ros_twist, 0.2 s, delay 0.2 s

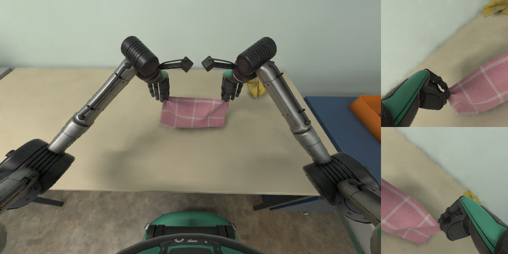R 544 -129 893, -8 0 -100, 100 -1 -8, 0, tips 13 40 122, 22 48 125, 3 48 126, -13 47 121, -27 49 109. L 542 96 892, -8 1 -100, -100 1 8, 0, tips 21 -48 121, 22 -60 126, 5 -35 119, -13 -47 122, -28 -49 109. Base. Head 0 45. Camera 148 0 1255, 59 0 -81, 0 -100 0

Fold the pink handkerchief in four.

right_twist: {linear: {x: 0.045, y: -0.002, z: -0.049}, angular: {x: 0.00, y: 0.21, z: 0.00}}
right_gripper: {position: 0.000}
right_thumb: {thumb_x: 0.000, thumb_y: 0.000, thumb_z: 0.000}
right_index: {index_x: 0.000, index_y: 0.000, index_z: 0.000}
right_middle: {middle_x: 0.000, middle_y: 0.000, middle_z: 0.000}
right_ring: {ring_x: 0.000, ring_y: 0.000, ring_z: 0.000}
right_little: {little_x: 0.000, little_y: 0.000, little_z: 0.000}
left_twist: {linear: {x: 0.048, y: 0.000, z: -0.050}, angular: {x: 0.00, y: 0.19, z: 0.00}}
left_gripper: {position: 0.000}
left_thumb: {thumb_x: 0.000, thumb_y: 0.000, thumb_z: 0.000}
left_index: {index_x: 0.000, index_y: 0.000, index_z: 0.000}
left_middle: {middle_x: 0.000, middle_y: 0.000, middle_z: 0.000}
left_ring: {ring_x: 0.000, ring_y: 0.000, ring_z: 0.000}
left_little: {little_x: 0.000, little_y: 0.000, little_z: 0.000}
cmd_vel: {linear: {x: 0.000, y: 0.000}, angular: {z: 0.00}}
head: {pan: 0.00, tilt: 0.00}
